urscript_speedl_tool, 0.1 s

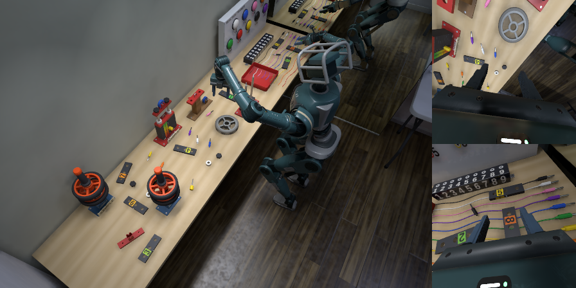R 626 1430 2023, -72 53 44, 53 1 85, 66. L 13 1174 1184, -3 100 -9, 97 1 -26, 66. Base. Camera 1521, -1 81 59, 100 1 0

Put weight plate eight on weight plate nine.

speedl(in_tool([-0.003, 0.018, 0.002, -0.05, -0.01, 0.03]), a=5) # right
rq_move(102) # right
speedl(in_tool([0.000, 0.000, 0.000, 0.00, 0.00, 0.00]), a=5) # left
rq_move(102) # left
set_base([0.000, 0.000, 0.00])
